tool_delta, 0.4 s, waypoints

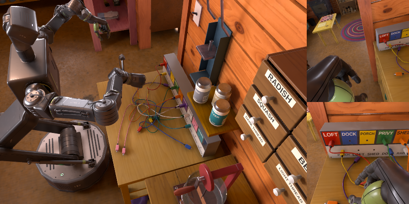R -74 1024 978, -2 81 58, 100 5 -4, 12, tips 15 28 124, 15 66 125, 7 44 74, -10 40 66, -22 39 60. L -273 872 1169, 19 93 -33, -86 0 -51, 12, tips 15 -27 124, 15 -66 125, 6 -43 74, -10 -40 66, -21 -40 59. Base. Camera 1125, 1 78 62, 100 -1 0

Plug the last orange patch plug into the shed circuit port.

R497480546511500475501t500500500i499500500m499500500r500500500l500500500 L500500500500500500499t500501500i500500500m500500500r500500500l500500500
